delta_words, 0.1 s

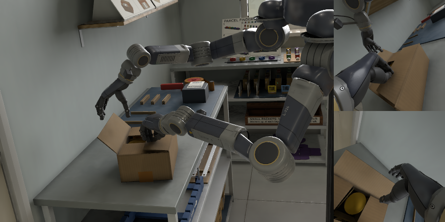R -243 482 1386, 0 100 0, -100 0 7, 81, tips 15 0 125, 21 96 126, 4 97 125, -13 96 122, -28 98 106. L -97 541 1268, -27 87 42, 47 50 -73, 0, tips 11 -48 122, 19 -49 125, 3 -52 126, -12 -51 122, -27 -54 109. Base. Camera 668, -4 33 94, 99 11 0

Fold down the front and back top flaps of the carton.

R right 23 down 15 near 1 cw 2 close 1t500498500i500500500m500498501r500500500l500500500 L down 2 tipaway 0t507479490i500514494m501509495r500500500l500501500 B500500500
